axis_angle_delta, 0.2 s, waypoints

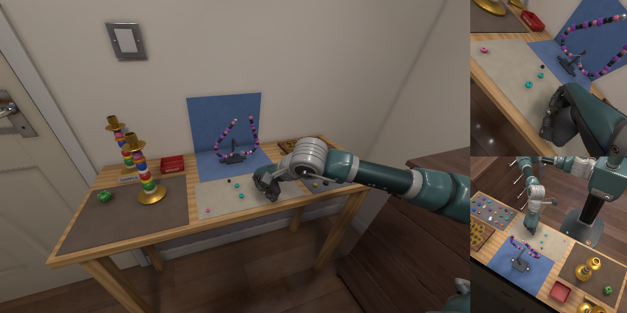R 479 -238 -4, 0 -1 -100, 97 25 -1, 11, tips 17 28 106, 18 66 108, 6 43 74, -10 40 66, -21 39 59. Base. Head -18 33. Camera 137 -31 402, 79 -25 -55, -30 -95 0

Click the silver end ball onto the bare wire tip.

position: 0.0 0.0 -0.1; rotation: -0.17 0.99 0.00 0.1; gripper: 0.6; thumb: 0.0 0.5 0.0; index: 0.0 -0.5 0.0; middle: 0.0 0.0 0.0; ring: 0.0 0.0 0.0; little: 0.1 0.0 -0.1
base: 0.0 0.0 0.0
